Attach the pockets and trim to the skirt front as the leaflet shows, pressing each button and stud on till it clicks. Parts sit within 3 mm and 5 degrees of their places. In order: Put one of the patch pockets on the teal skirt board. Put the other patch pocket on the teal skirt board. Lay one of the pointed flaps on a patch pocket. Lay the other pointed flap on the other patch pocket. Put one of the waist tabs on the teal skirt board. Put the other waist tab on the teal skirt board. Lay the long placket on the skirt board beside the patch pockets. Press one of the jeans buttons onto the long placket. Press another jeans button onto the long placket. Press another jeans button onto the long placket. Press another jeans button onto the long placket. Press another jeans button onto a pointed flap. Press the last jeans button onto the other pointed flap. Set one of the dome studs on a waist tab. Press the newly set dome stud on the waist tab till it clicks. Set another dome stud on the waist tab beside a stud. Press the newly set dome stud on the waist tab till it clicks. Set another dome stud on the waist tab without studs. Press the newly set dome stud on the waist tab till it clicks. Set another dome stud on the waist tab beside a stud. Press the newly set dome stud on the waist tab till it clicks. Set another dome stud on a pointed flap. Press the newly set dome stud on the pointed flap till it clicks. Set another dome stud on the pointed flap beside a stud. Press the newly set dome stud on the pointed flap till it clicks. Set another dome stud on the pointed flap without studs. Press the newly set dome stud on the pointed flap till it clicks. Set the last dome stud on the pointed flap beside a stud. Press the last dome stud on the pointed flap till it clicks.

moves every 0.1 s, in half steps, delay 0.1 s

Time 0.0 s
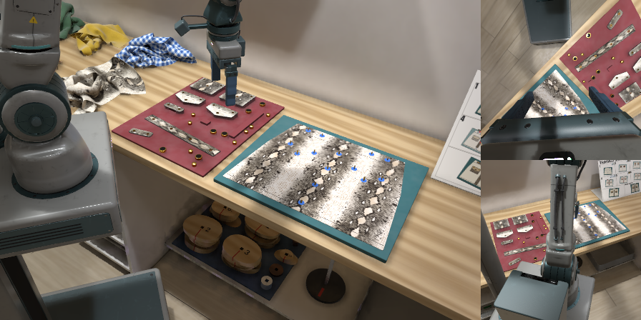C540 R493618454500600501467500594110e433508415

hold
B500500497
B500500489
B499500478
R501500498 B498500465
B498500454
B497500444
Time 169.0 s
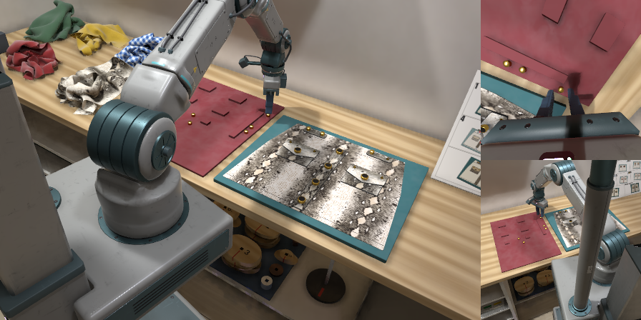C540 R526673525499600502504499600027e497563458

R500522500
R500512500500500500500
hold
R500500500
R500500500500500500473
hold
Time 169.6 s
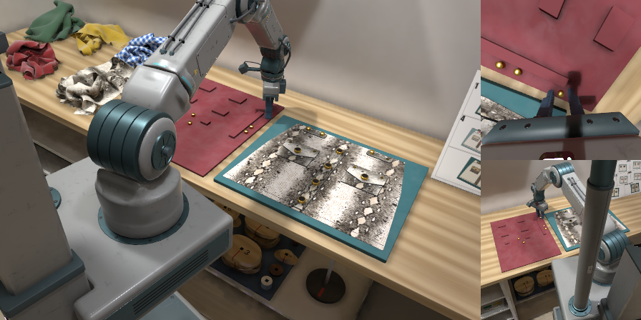C540 R526677525499600501504499600027e497567460

R500500500
hold
hold
hold
R504478497
R512454491500498500500
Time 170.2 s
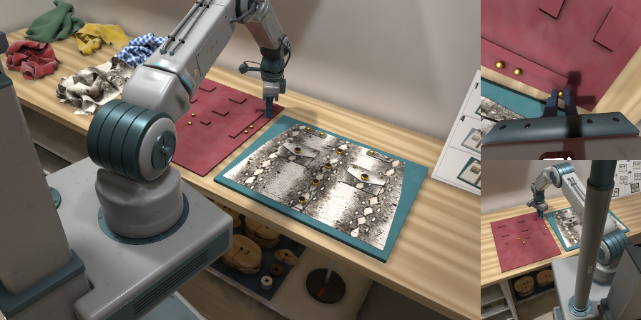C540 R526677525499600501504499600012e497567460

R537438475500488500500
R563444457499476502500
R586458445499468502500
R593472440500464500500
R593484437498462499500
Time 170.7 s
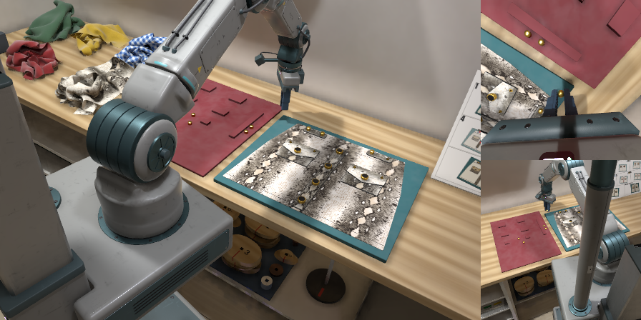C540 R539664517499600501487498599012e503558453

R593488437498462499500
R592494439500462500500
R592496439500462500500
R591500441500462500500
R591500441500460500500
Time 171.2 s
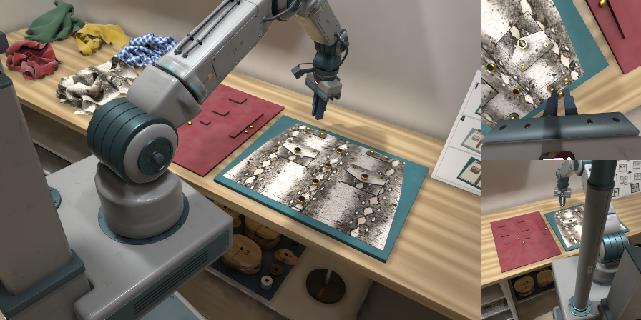C540 R563662501499600501455499589012e517557442

R591502441500460500500
R593504440500462500500
R593506440500462500500
R594508438500462500500
R593510437501464498500
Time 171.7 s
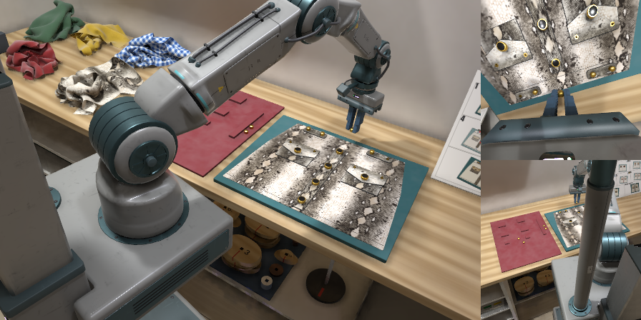C540 R586663486499600501428499569012e530563431

R591512441501468498500
R577510449500478500500
R561510461500490500500
R542506473
R525504484
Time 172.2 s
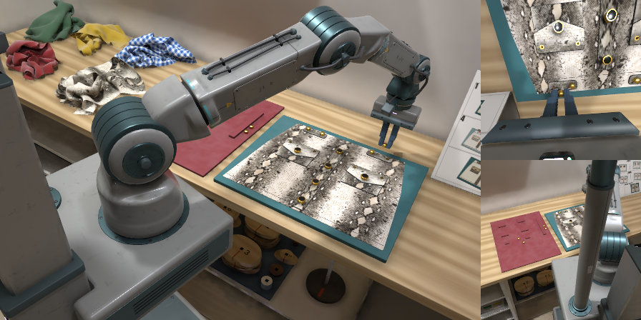C540 R605666473499600502416498554012e540574423

R514502492
hold
hold
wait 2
R500500500500498500500
hold
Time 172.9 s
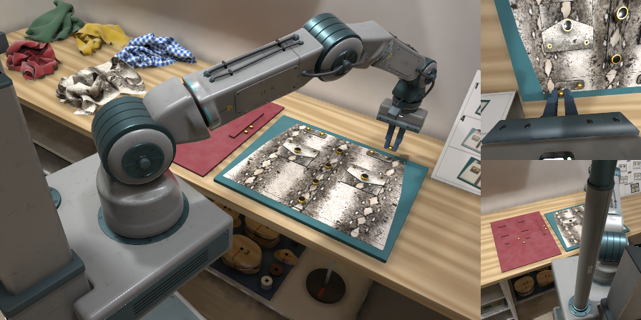C540 R608666472500600502416499554012e542576422

hold
R500516500
R501530498
R501536498
R501526498
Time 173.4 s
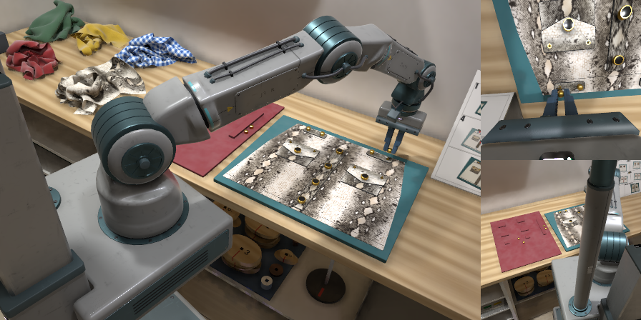C540 R608669472500600502415499553012e542578422

R500520500
R500516500
R500512500
hold
hold
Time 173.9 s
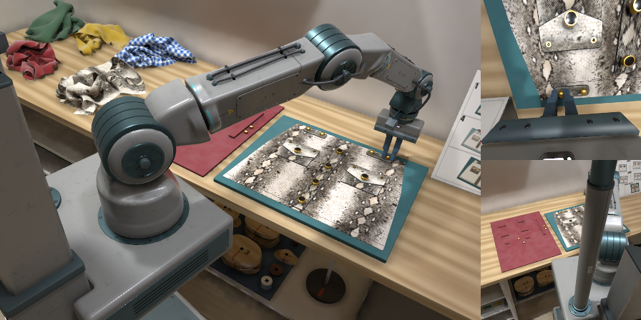C540 R608674472500600502415499553012e543581423

hold
R498500499500500500510
hold
hold
hold
R502494501
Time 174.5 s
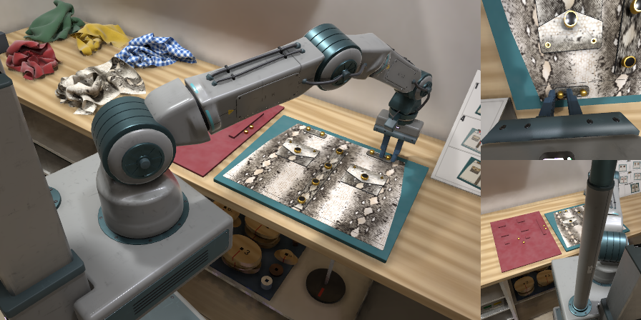C540 R608674472500600502415499553022e543581423

R502484501
R501482503
R500488500
hold
hold
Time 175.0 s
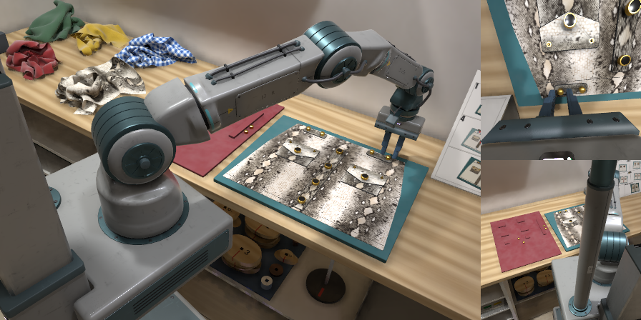C540 R608672472500600502415499553022e543580423

R500500500500500500478
hold
hold
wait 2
R500508500
R500518500
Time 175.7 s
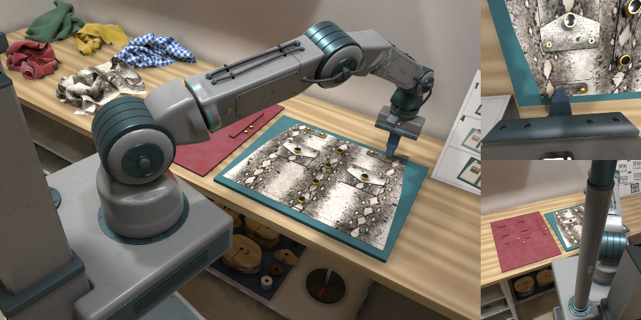C540 R608672472500600502415499553000e543580423

R500522500
R498524499
R498524499
hold
hold
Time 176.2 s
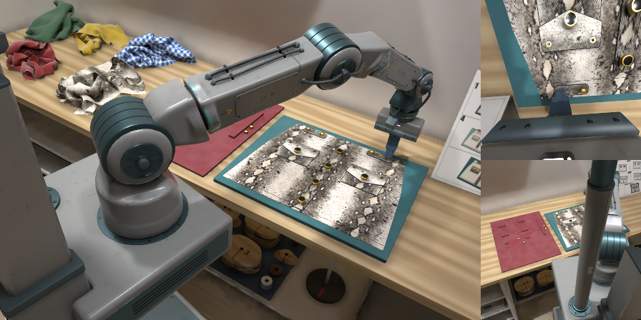C540 R608673472500600502415499553000e543581423

R500504500
R497486501
R489468503
R475452504
R445456513e480426495
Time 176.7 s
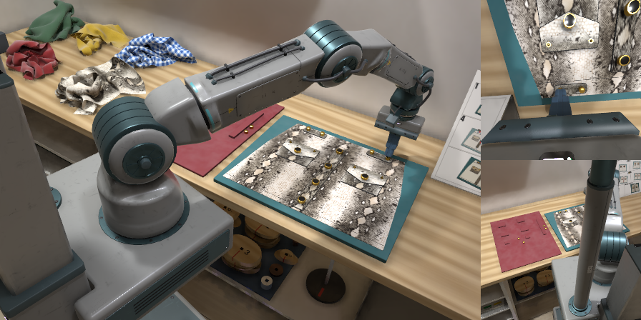C540 R608670472500600502415499553000e542578423

R417468522500500500527e469414499
R395478528
R390484528
R389492527499500502500
R390494528
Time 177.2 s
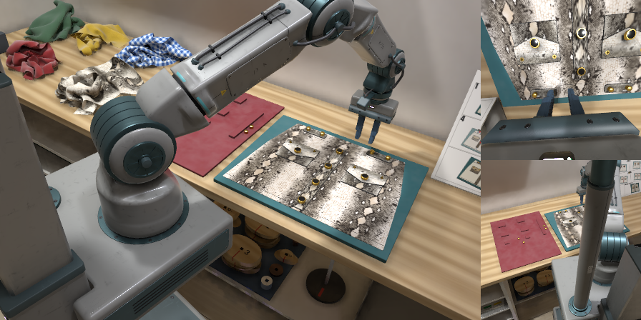C540 R587663477500600502415499553027e534559423

R389494530
R389496530
R388498529
R388498529
R389498530
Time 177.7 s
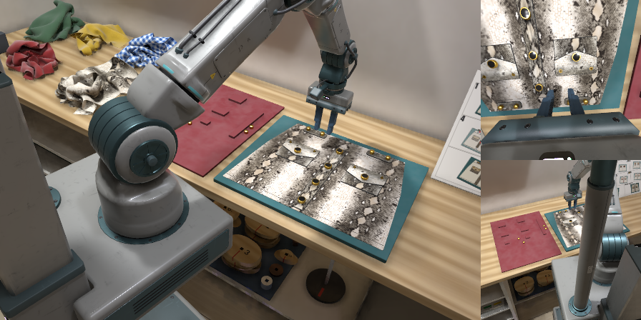C540 R559662485500600501415499553027e521546429

R390500528
R390502528
R389502530
R391502531
R391504531
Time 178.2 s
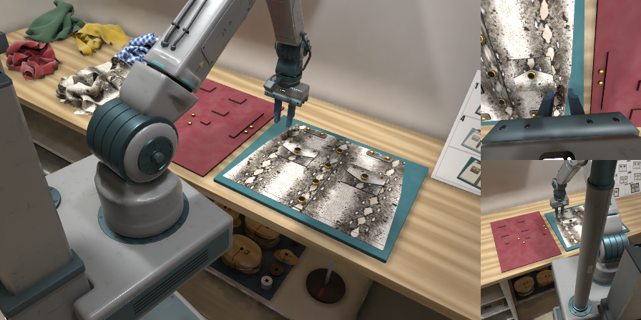C540 R531662492500600501415499553027e507540435

R389504530
R388506529
R389506530
R392506529
R391508531
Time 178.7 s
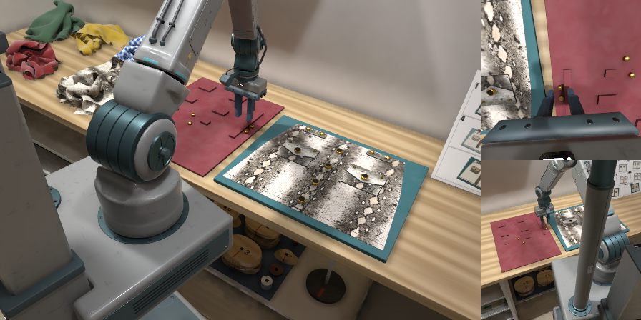C540 R503663499499600501415499553027e493538443

R389508530e449508526
R392510529e449510526
R398510526
R414512523
R429510520
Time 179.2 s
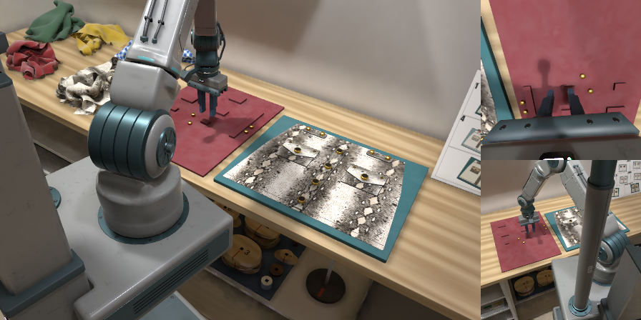C540 R476665506499600501415499553027e478539450

R454508513
R470504508
R486502504
hold
hold
